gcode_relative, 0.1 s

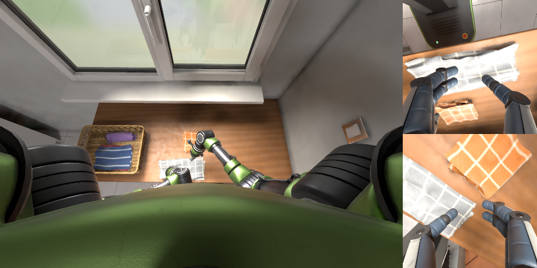R 324 24 97, 7 -2 -100, 72 -69 6, 44, tips 0 -31 146, 12 30 146, -12 30 147. L 199 155 90, 11 0 -99, 29 96 3, 43, tips 0 31 145, 12 -29 147, -12 -30 147. Base. Head 0 69. Camera 88 1 1071, 36 0 -93, 0 -100 0

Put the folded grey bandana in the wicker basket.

T1 G91 G1 X0.1 Y10.7 Z-2.0 A0.4 B0.5 C-3.7 S43.7
T2 G91 G1 X-1.3 Y-1.6 Z-1.6 A0.0 B-0.1 C0.9 S43.6
